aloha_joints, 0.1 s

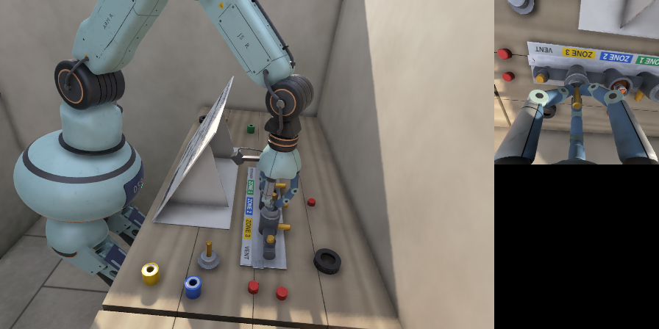R joints 22 25 101 5 45 -91, 443 -189 97, 0 0 -100, 42 91 0, 10, tips 0 -13 147, 12 7 147, -11 6 146. Torso joints 234. Base. Camera 370 -713 521, 1 85 -53, 100 4 8
[0.391, 0.443, 1.756, 0.088, 0.790, -1.590, 0.07, 0.000, -0.013, 0.147, 0.012, 0.007, 0.147, -0.011, 0.006, 0.146, 0.234, 0.000, 0.000, 0.000]

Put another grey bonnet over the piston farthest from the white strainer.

[0.392, 0.420, 1.749, 0.086, 0.819, -1.584, 0.20, 0.000, -0.024, 0.147, 0.021, 0.012, 0.147, -0.020, 0.011, 0.146, 0.234, 0.000, 0.000, 0.000]
